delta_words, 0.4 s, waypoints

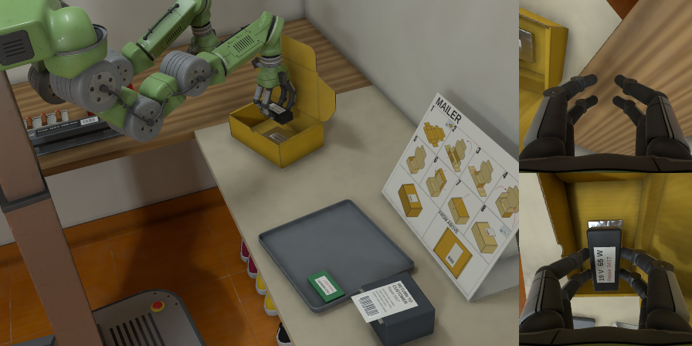R -54 1019 1696, 0 100 0, 79 0 62, 38, tips 19 -28 146, 18 27 146, -18 27 146, -18 -27 146. L -241 983 1870, 7 100 5, -85 3 53, 24, tips 19 20 147, 18 -20 146, -18 -19 146, -18 20 146. Base. Camera 1134, -6 59 81, 99 10 0

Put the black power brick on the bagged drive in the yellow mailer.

R down 44 near 1 close 15t500515496i500479493m500478493r500522493 L right 0 open 1t500501500i500499500m500500500r500500500 B500500500
